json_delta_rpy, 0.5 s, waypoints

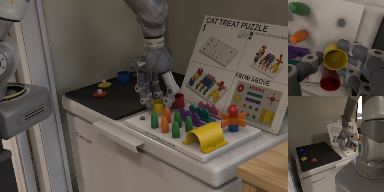R 412 -281 59, 0 0 -100, 24 97 1, 44, tips 0 -35 175, 30 11 178, 0 31 178, -30 12 178. Base. Camera -755 -1031 591, 77 53 -35, 54 -84 -9

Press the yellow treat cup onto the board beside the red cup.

{"arm": {"position": {"x": 0.0, "y": -0.1, "z": -14.9}, "grip": 0.19, "thumb": {"thumb_x": 0.0, "thumb_y": 23.6, "thumb_z": -7.7}, "index": {"index_x": 0.0, "index_y": -12.4, "index_z": -5.2}, "middle": {"middle_x": 0.0, "middle_y": -15.5, "middle_z": -4.0}, "ring": {"ring_x": 0.0, "ring_y": -11.5, "ring_z": -4.8}}, "base": {"forward": 0.1, "left": 0.0, "turn_left": 0.0}}
